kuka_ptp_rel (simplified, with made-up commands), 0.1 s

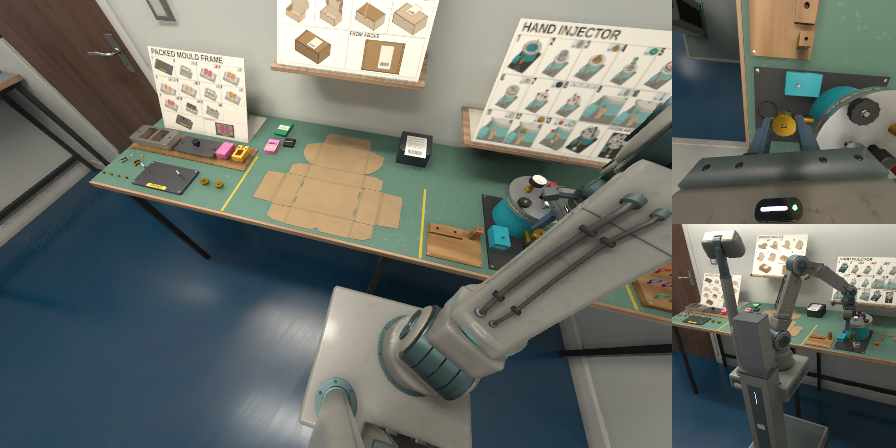R joints 27 19 -14 111 6 51 -143, 413 -280 120, -1 0 -100, 99 16 -1, 33. Torso joints 464. Base. Camera -10 168 635, 51 14 -85, 26 -97 0

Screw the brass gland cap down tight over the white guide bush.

PTP_REL {A1 0.02, A2 0.70, A3 -0.64, A4 -1.80, A5 0.21, A6 1.29, A7 -5.76}
GRIP(24.3)
